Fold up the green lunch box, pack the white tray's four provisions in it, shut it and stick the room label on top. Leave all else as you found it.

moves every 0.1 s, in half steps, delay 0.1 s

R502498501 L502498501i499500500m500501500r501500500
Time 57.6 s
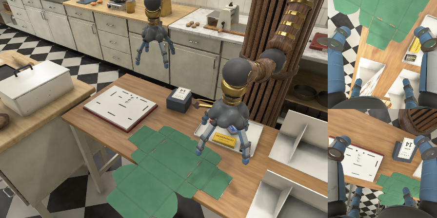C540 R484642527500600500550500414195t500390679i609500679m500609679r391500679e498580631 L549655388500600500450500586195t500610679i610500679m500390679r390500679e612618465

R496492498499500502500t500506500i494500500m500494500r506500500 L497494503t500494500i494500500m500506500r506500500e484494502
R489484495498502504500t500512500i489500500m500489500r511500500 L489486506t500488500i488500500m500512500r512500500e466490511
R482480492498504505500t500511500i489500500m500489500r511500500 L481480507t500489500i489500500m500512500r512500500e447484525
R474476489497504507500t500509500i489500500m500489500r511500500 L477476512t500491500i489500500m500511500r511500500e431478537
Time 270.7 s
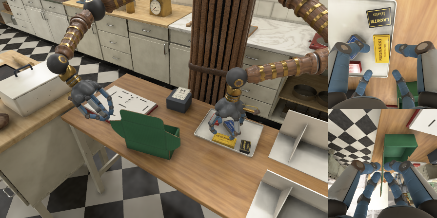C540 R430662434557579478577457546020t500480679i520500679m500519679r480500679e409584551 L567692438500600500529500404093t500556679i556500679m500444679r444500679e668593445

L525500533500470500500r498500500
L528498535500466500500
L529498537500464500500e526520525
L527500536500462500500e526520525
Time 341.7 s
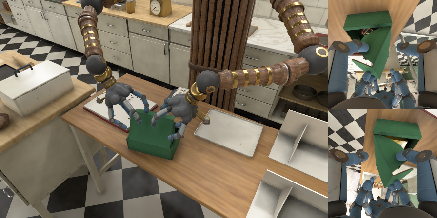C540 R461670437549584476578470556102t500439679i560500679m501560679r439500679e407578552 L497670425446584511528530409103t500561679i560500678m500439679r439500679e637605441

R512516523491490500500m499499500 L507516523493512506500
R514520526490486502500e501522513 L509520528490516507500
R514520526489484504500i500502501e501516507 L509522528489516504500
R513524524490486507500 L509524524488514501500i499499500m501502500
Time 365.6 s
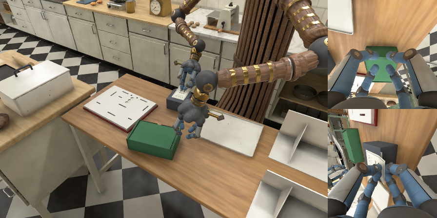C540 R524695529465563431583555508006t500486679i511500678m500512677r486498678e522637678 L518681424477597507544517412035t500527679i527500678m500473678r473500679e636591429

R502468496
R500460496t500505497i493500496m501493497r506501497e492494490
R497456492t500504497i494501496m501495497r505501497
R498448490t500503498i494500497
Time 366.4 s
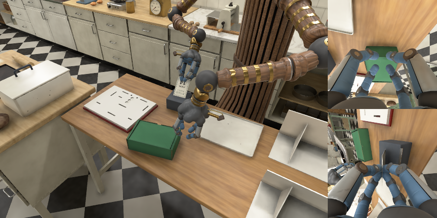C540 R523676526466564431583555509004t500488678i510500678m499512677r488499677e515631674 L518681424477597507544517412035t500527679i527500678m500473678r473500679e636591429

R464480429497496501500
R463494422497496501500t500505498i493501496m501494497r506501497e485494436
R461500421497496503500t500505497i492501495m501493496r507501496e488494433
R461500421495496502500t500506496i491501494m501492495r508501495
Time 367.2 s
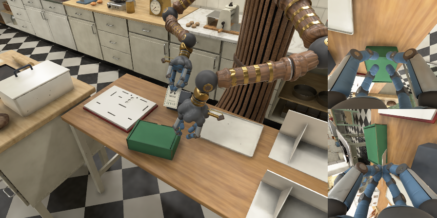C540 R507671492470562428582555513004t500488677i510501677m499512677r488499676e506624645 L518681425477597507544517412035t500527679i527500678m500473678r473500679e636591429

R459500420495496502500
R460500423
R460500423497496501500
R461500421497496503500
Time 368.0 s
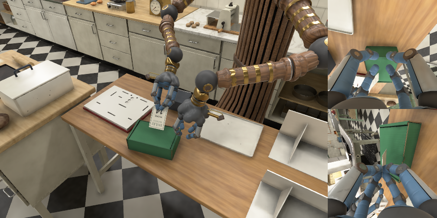C540 R489673455473559424581557516004t500488678i510500677m499512677r488499677e505610611 L518681424477597507544517412035t500527679i527500678m500473678r473500679e637591429

R471498452
R482496472497500501500
R492496490
Rt500503498i493501496m501494497r507500496
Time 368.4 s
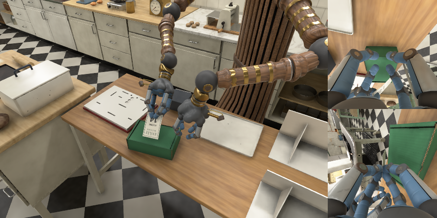C540 R483673442474558422580558517004t500488678i510500677m499512677r489499677e508604598 L518681424477597507544517412035t500527679i527500678m500473678r473500679e637591429

R500498504t500503499i494501497m501495498r506500497
Rt500502499
R503502503t500504498
R504514502r505501498
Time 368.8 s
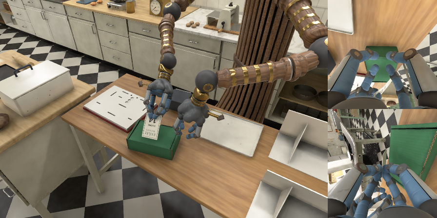C540 R482673442474557422580558516005t500488678i510500677m499512677r488499677e509604598 L518681425477597507544517412035t500527679i527500678m500473678r473500679e637591429

R501524503
R503526503
R502524505499498502500r505501497
R503518503
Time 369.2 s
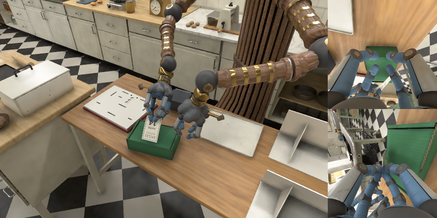C540 R482678442474557422580558516004t500488678i511501678m499512677r488499677e511606597 L518681424477597507544517412035t500527679i527500678m500473678r473500679e637591429

R502514505
R506516511497500501500
R507520519496500500500 L498498504t500503500i503500500m500497500r497500500
R508522521496500500500 L480500506502500495500t500505500i505500500m500495500r495500500
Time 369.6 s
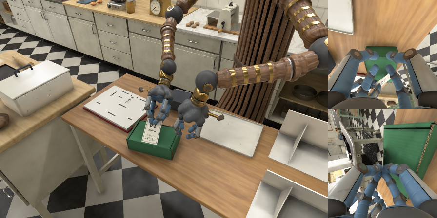C540 R482682443474557422579559517004t500488678i510501678m499512677r488499677e512609597 L518681424477597507544517412035t500527679i527500678m500473678r473500679e637591429

R507522519495500502500 L459502508508502488500
R506526516 L435506512511504481500
R505524513 L419508514512502477500
R502512510 L412508515512502477500e345492513
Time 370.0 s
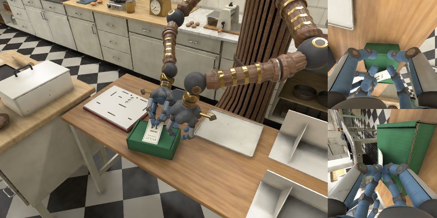C540 R484687446474554420579560515004t500488678i510501678m499512677r488499677e514615601 L510682426485598512545518412044t500532679i531500678m500469678r468500679e622591428

L414506516512502477500e342504530
L423506516512504479500e352520545
Ri494501497 L433510518511504481500
L445516515506502487500
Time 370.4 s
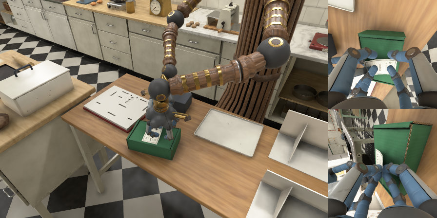C540 R484689447474554420579560515004t500488678i510501678m499512677r488499677e515617602 L493684428501597522546519413044t500532679i532500678m500468679r468500679e589592433

L459522514
L473526512
R505498502 L483524508
L491520505
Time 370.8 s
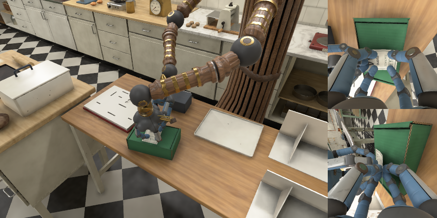C540 R484689447474554420579560515004t500488678i510501678m499512677r488499677e515617602 L481689431509596527546520414044t500532679i532500678m500468679r468500679e572594442

L498518504
L502514505
Ri493499496
Lt500504502r498501501
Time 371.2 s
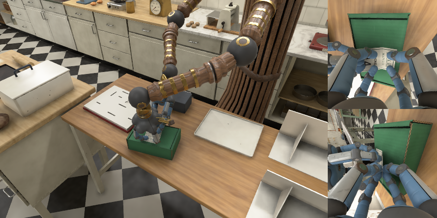C540 R484689447474554420579560515005t500488678i511501678m499512677r488499677e515617602 L479692431509596526546519413042t500529677i532500678m500468679r469499678e570595443

Ri494499496 L502510505502500501500t500505502
Rt500503498i495500497m501496497r504501497 Lt500505503r497502502
R501496503t500501499i498500499m500498499r502500499 Lt500506503
R501492503t500499500i501500500m500501500r499500500
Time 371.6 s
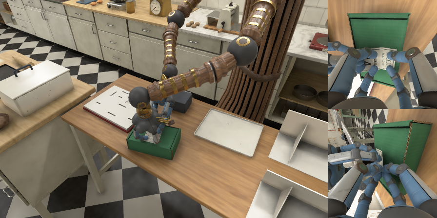C540 R484689447474554420579560515004t500488678i511500677m499512677r488499677e515617602 L479692431509596525547519414042t500529677i532500678m500468679r469499678e570595443

Rt500499500m500501500r499500500 Lt500507503r496502502
Rt500498500i502500500m500502500r498500500
Rt500498500i502500500m500502500r498500500 Lt500508504
Rt500495500i505500500m500505500r495500500 Lt500508504r495502502
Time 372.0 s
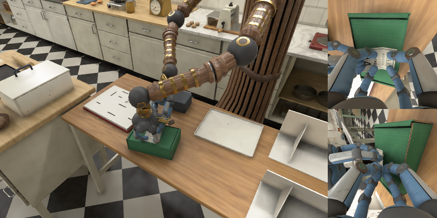C540 R484689447474554420579560515008t500486678i512501678m499514678r487499677e515617602 L479692431509596525547519414042t500530678i532500678m500468679r469499678e570595443

Rt500490500i514499500m500512500r489501501 Lt500509504
Rt500491501i516498501m500514501 Lr495502502
Rt500493501i516497501m500513501 Lt500510504r494502502
Ri512496501m500504501r496500501 Lr494502503
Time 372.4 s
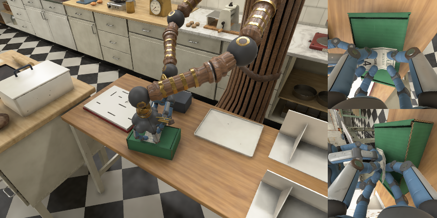C540 R484689447474554420579560515027t500477678i522502678m500524678r478500678e515617601 L479692432509596525547519414042t500530678i532500678m500468679r469500678e569595443

Rm500499501 L505512502
Rm500496501 Lt500511504r494501503
Ri502496501m500497500
Ri501496501 Lt500512504r494500503
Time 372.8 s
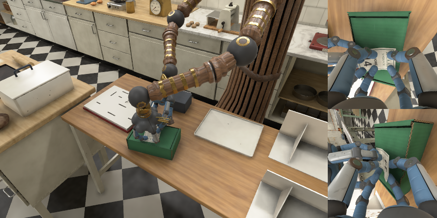C540 R484689447474554420579560515034t500474679i531501678m500528679r475500678e515617602 L479692432508596525546519414042t500530678i532500678m500468679r468501678e569595443

R498498504i500496501 Lt500512505
Ri499497501
Ri496502500 Lt500513505r494499503
Ri495503500
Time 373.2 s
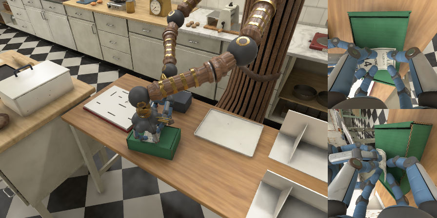C540 R484688447474554420579560515032t500474679i531497679m500526679r474500678e514617602 L479692432508596525546519414043t500531678i532500678m500468679r468501678e570595443

Lr493498503
Lt500514505
hold
hold
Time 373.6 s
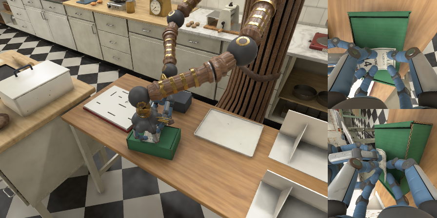C540 R484689447474554420579560515032t500474679i527500679m500526679r474500678e515617602 L479692432508596525546519413043t500531678i532500678m500468679r468501679e569595443

Lt500515505r493497503
hold
R502498501
Lt500516505r492497503
hold
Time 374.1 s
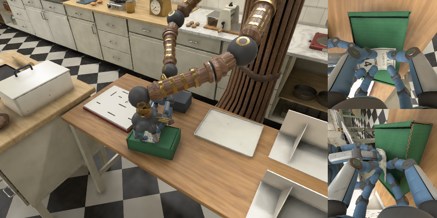C540 R484688447474554420579560515032t500474679i526500679m500526679r474500678e515616602 L479692432508596525546519414043t500531678i532500678m500468679r468500679e570595443

hold
R502500505
R504500511
R505498513
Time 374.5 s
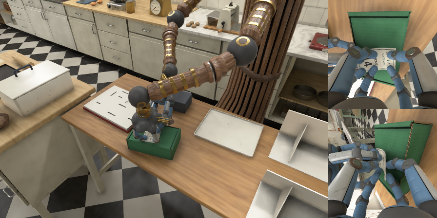C540 R484689447474554420579560515032t500474679i526500679m500526679r474500678e514617602 L479692432508596525546519413043t500531678i532500678m500468679r468500679e569595443

R505498513 Lr492499503
R505500513
R507498514
R507496519
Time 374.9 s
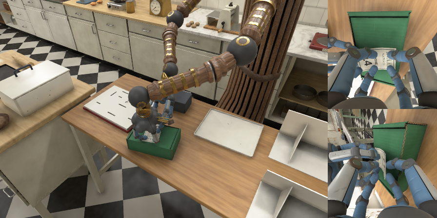C540 R485689450474554420579560515032t500474679i526500679m500526679r474500678e514618605 L479692432508596525546519413043t500531678i532500678m500468679r468500679e569595443

R506496520
R508496521 Lr492499503
R508496521 Lt500515505
R501494522 Lr492499503
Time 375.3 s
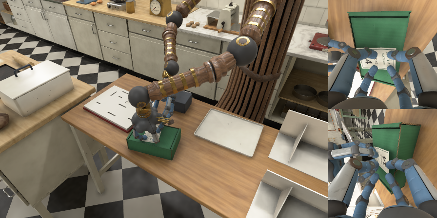C540 R486688454474554420579560515032t500474679i526500679m500526679r474500678e513620610 L479692432508596525546519413043t500531678i532500678m500468679r468500679e569595443

R490488522 Lr492499503
R470474522 Lr492499503
R450462524 Lr492500503
R433454527501500498500 Lr492500503
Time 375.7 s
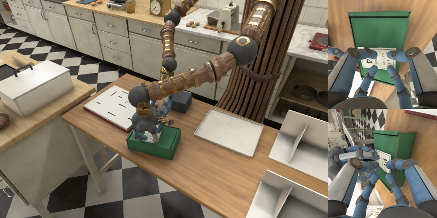C540 R482684459474554420579560515032t500474679i526500679m500526679r474500678e509619615 L479692432508596525546519413043t500531678i532500678m500468679r468500679e569595443

R428450529 Lt500514505r492500503
R428448529 Lr492500503
R433452527 Lr492500503
R446462522 Lr492500504
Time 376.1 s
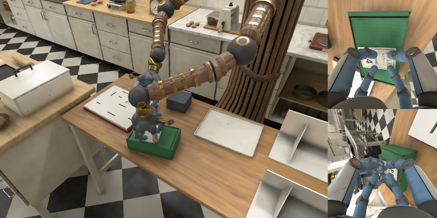C540 R466673465474554420579560514032t500474679i526500679m500526679r474500678e500607620 L479692432508596525546519413044t500531678i532500678m500468679r468500679e569595443

R464474517
R485488509
R497494503
R502498501 Lr491500503
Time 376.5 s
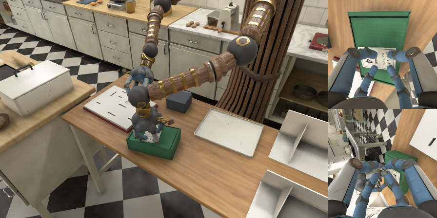C540 R459669467474554420579559515032t500474679i526500679m500526679r474500678e495599622 L479692432508596525546519413044t500532678i532500678m500468679r468500679e570595443

Lt500513505
hold
Lr491501503
L507506503
L507490503
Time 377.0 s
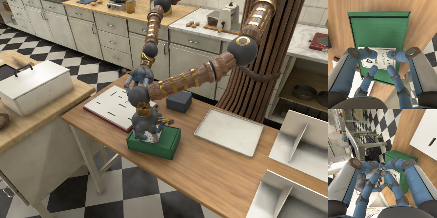C540 R459668467474554420579559515032t500474679i526500679m500526679r474500678e495599622 L479692432508596525546519413044t500532679i532500678m500468679r468499679e570595443

L507486503496500500500
L506490505484500506500t500506502r500501500e516488483
L506494507476502509500t500501500r506500498e528488482
L506496507474502510500t500494498r507500497e524494485
